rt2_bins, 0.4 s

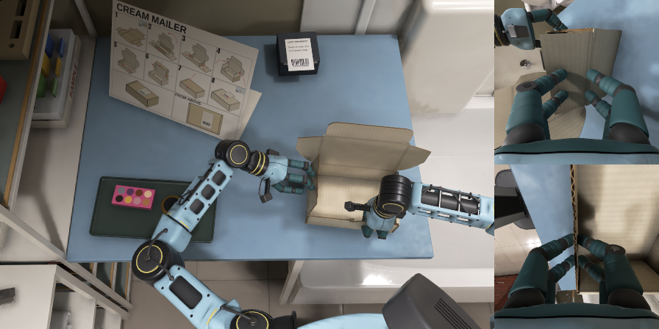R 397 -63 906, -1 0 -100, 100 -8 -1, 0, tips 19 -6 130, 19 6 130, -19 7 130, -19 -6 130. L 483 118 972, -6 -83 -56, 4 56 -83, 26, tips 18 21 131, 19 -21 131, -19 -21 131, -19 21 131. Base. Camera -14 242 2159, 41 2 -91, 5 -100 0

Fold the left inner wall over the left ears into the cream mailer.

0 128 128 128 128 128 128 255 128 128 128 128 128 128 128 128 128 128 128 128 127 117 113 173 126 128 195 128 128 128 128 128 128 128 128 128 128 128 128 128 128 128
